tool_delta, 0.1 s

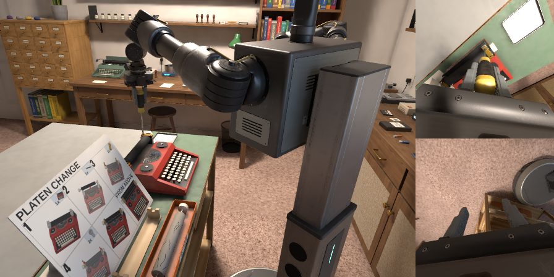R 366 451 1453, 0 100 0, 34 0 -94, 68. L -283 394 1172, -1 100 0, 87 1 50, 29. Base. Camera 1472, 1 44 90, 100 -2 0

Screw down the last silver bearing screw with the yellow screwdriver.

R500500500500500500500 L500500503500500513471 B500500500
